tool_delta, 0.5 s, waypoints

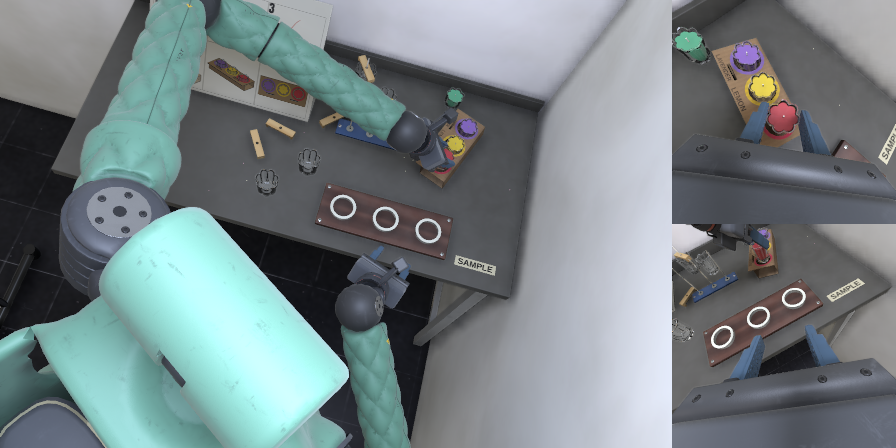R 249 1228 406, 44 62 65, 83 0 -56, 58. L 396 1267 691, 63 75 18, 27 0 -96, 42. Base. Camera 1349, 10 93 37, 99 -10 0

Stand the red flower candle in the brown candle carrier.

R500500500500500500500 L482499521500500500515 B500500500
